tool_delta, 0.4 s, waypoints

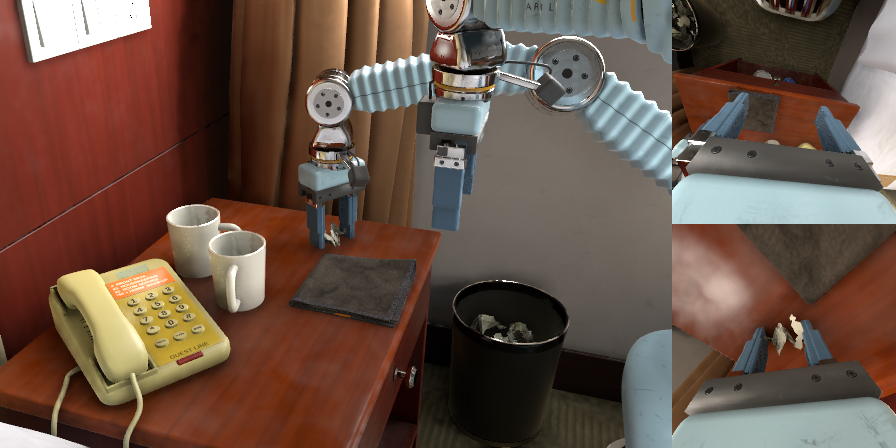R -3 480 937, 1 100 0, -80 1 -60, 49. L 137 306 686, 0 100 0, -32 0 -95, 94. Camera 1007, 0 44 90, 100 -1 0

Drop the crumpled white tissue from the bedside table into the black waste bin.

R507484450499500500494 L500500500500500500500
